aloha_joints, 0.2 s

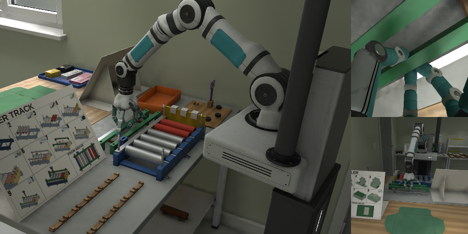R joints 2 53 83 0 44 -12, 675 -16 41, 0 0 -100, 98 18 0, 15, tips 0 -15 145, 110 -36 130, 8 14 145, -8 14 145, -103 -34 138. Torso joints 692. Base. Camera -289 1046 756, 51 -75 -42, -81 -58 7
[0.028, 0.929, 1.449, 0.003, 0.763, -0.206, 0.09, 0.000, -0.015, 0.145, 0.110, -0.036, 0.130, 0.008, 0.014, 0.145, -0.008, 0.014, 0.145, -0.103, -0.034, 0.138, 0.692, 0.000, 0.000, 0.000]

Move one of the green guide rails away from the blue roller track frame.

[0.028, 0.928, 1.449, 0.003, 0.764, -0.206, 0.00, 0.000, 0.013, 0.125, 0.111, -0.036, 0.130, -0.004, -0.009, 0.128, 0.004, -0.008, 0.129, -0.108, -0.035, 0.134, 0.692, 0.000, 0.000, 0.000]
